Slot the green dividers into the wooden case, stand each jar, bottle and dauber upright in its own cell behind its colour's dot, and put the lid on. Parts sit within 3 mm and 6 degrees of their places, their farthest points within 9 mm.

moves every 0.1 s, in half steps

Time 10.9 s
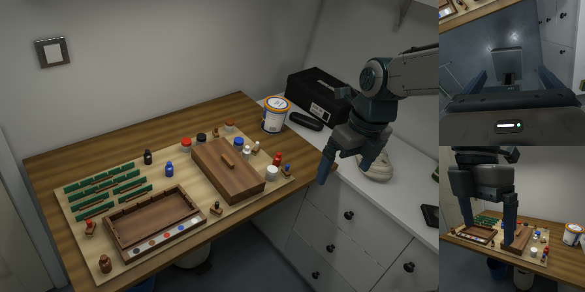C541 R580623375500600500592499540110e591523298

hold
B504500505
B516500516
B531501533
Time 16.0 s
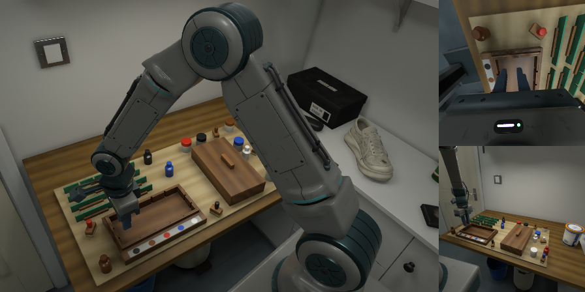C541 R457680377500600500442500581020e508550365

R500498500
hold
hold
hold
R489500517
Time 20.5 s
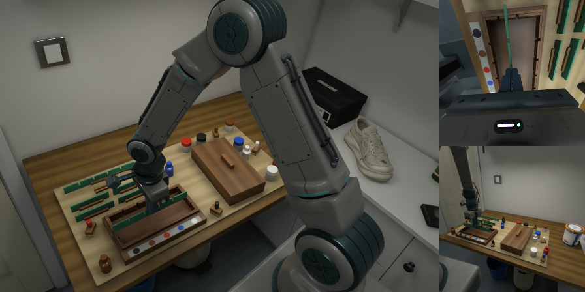C541 R474681387500600501441499581002e517547371

R529512478
R513508491
hold
hold
hold
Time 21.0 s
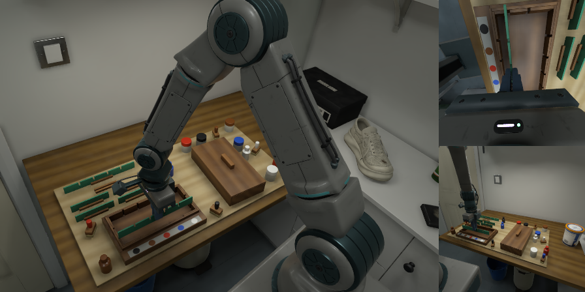C541 R476683386500600500441500581002e517546370

hold
hold
hold
R500502500
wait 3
R501506502
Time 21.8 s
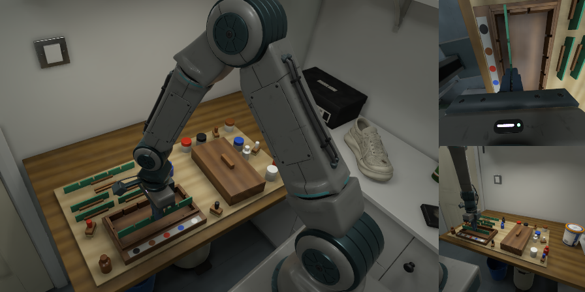C541 R476683386500600500441500581002e517547370

R499512503500502500500
R498510504
R496506505
R498510504
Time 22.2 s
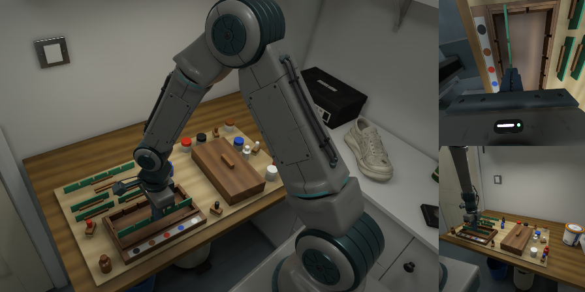C541 R476684386500600500442500581002e516548371

R500508500
hold
hold
hold
R500510500
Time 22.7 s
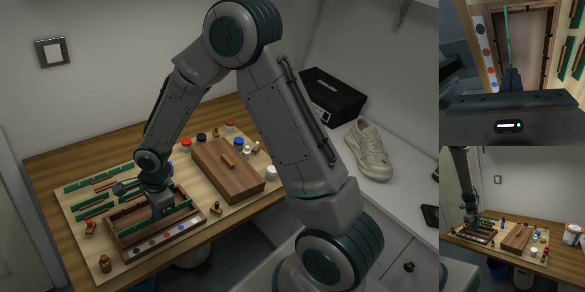C541 R476685386500600500442500581002e515548371

R500520500
R500524500
R500522500
R500516500
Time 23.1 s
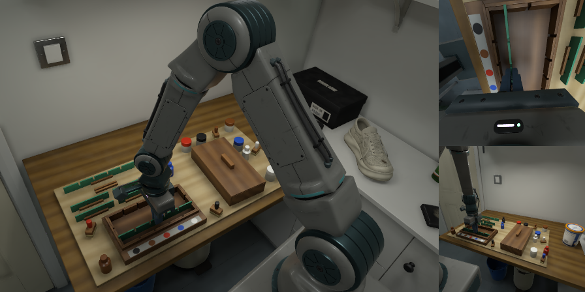C541 R476689386500600500441500581002e513551372

hold
hold
hold
R498510501
R498518501
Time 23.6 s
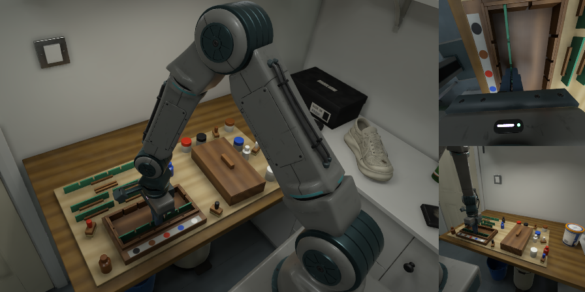C541 R476690386500600500441500581002e512551373

R500516500
hold
hold
R500520500
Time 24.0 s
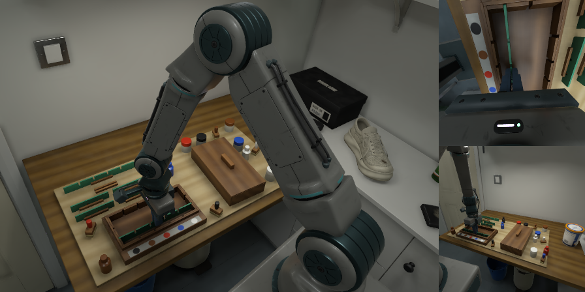C541 R476690386500600501441500581002e512552373

R500524500
hold
hold
R500514500
R500504500500500500511
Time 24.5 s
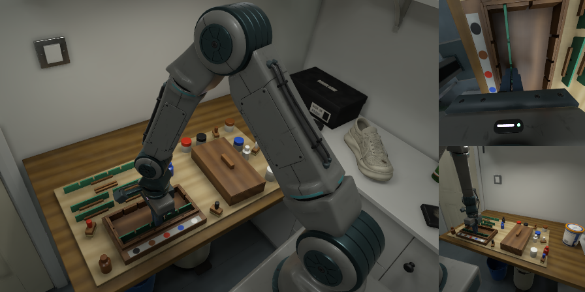C541 R476690386500600501441500581002e512552373

hold
R500504500
hold
R500494500
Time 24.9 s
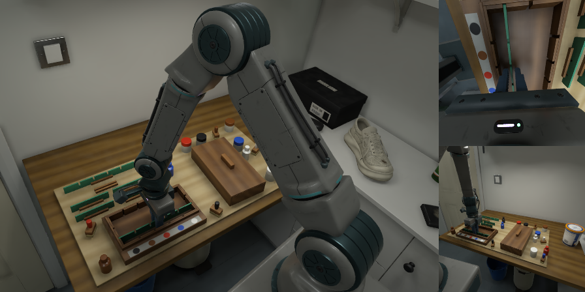C541 R476691386500600501441499581013e512552373

R498474501
R493456507
R462460530
R431478555
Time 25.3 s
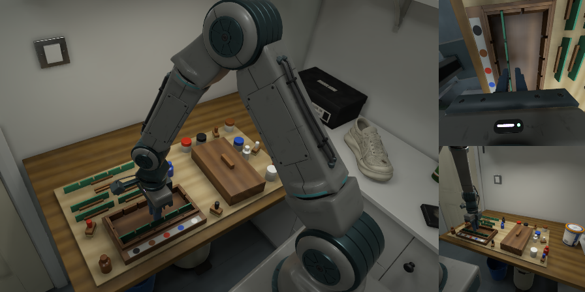C541 R473684389500600501441499581013e515549372

R414492569
R412496570500500500507
R412498570
R412500570
